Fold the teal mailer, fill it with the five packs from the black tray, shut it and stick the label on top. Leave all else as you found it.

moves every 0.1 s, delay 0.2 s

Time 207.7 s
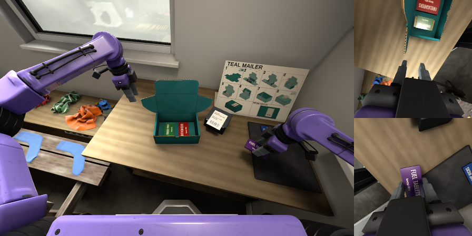C552 R581628311488599511567500574049e635574235 L451601358512599499501499400033e396555291 E500552

R431499533500523501500
R431499533501523500500
R431499533501522500500
R431500533501522500500
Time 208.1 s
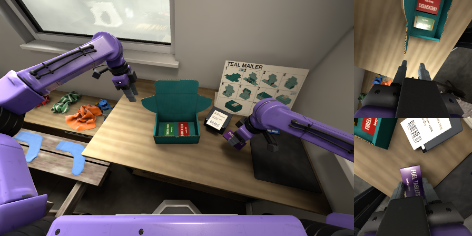C552 R559627321491599514584500555049e630570262 L451601358512599499501499400033e396555291 E500552

R432501533501522501500e451487569
R432502534501523501500e444489564
R433503534501523501500e438491558
R433503535501522500500e436492551
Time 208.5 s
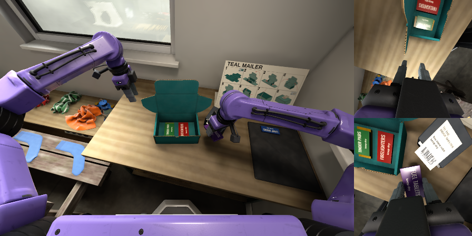C552 R538628332495599516594500533049e615565285 L451601358512599499501499400033e396555291 E500552

R436503533501521500500e434493543
R441502531501519500500e438496534
R456502523501515501500e453495522
R472501515501509501500e469498513
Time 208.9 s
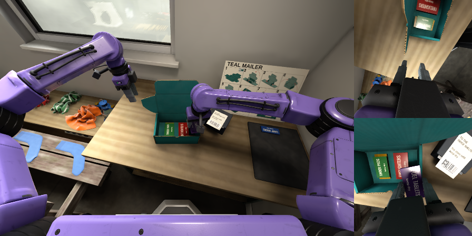C552 R517629342499599516600499509049e594563300 L451601358512599499501499400033e396555290 E500552

R487500508501505501500
hold
hold
hold
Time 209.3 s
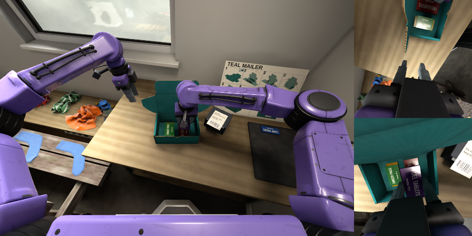C552 R510629346500599517600500501049e586562304 L451601358512599499501499400033e396555291 E500552

hold
R500520502
R501541504e498522503
R501558505e494532505
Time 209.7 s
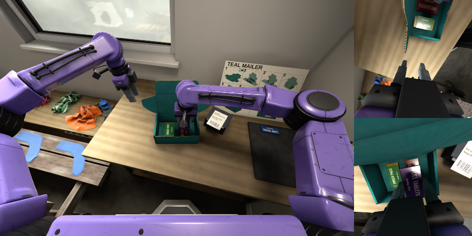C552 R510630346500598517600500501049e586562304 L451601358512599499501499400033e396555291 E500552

R501559506e495533504
R501548505e494525503
R501534503e497518501
R500519501
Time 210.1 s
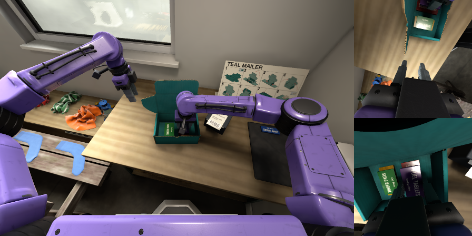C552 R510648348500599517600500501049e584572305 L451601358512599499501499400033e396555290 E500552

hold
hold
hold
hold
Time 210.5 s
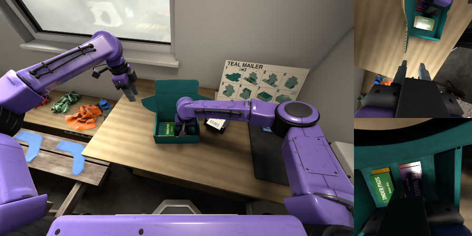C552 R510652348500599517600500501049e584574305 L451600358512599499501499400033e396555291 E500552

R500500500500500500515
R500500500500500500509
R500498500
R500493499
R500483498
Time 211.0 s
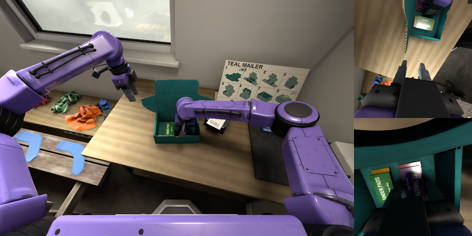C552 R510652348500599517600500501058e584574305 L451600358512599499501499400033e396555291 E500552

R501465496e506483498
R502448494e509473496
R506438492500498500500e514469493
R514439491500496500500e521469489
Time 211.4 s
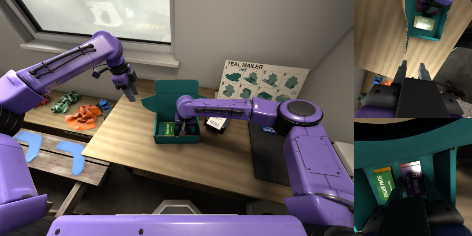C552 R510646347500599517600500501058e585569305 L451601358512599499501499400033e396554290 E500552

R532456488500491500500e536480482
R550475487500485500500e551495474
R565491485500481499500e560505466
R571498486499479499500e561511460
